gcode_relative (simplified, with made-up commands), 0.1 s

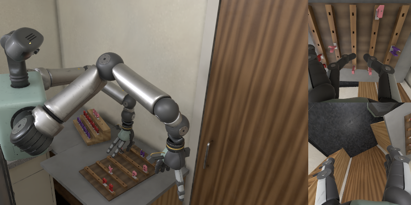R 502 -452 1297, 0 0 -100, 0 100 0, 126, tips 0 -75 145, 23 74 147, 0 74 147, -23 74 147. L 539 171 988, -7 -1 -100, 95 29 -7, 18, tips 0 19 145, 23 -102 129, 0 -16 146, -23 -100 132. Base. Camera 101 -1130 2006, 38 81 -45, 92 -40 5

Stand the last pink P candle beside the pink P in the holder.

T2 G91 G1 X2.1 Y-21.6 Z-3.0 A0.1 B0.0 C0.5 S17.7
